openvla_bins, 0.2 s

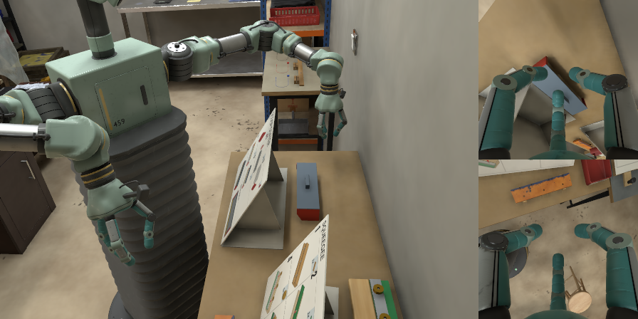R -212 181 783, 33 92 23, -78 40 -48, 49, tips 0 -33 147, 28 17 147, -28 16 146. L 317 -96 1404, 8 88 47, 97 4 -23, 34, tips 0 25 147, 22 -12 147, -21 -12 147. Base. Camera 909, -7 -82 -56

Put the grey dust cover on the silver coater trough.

done
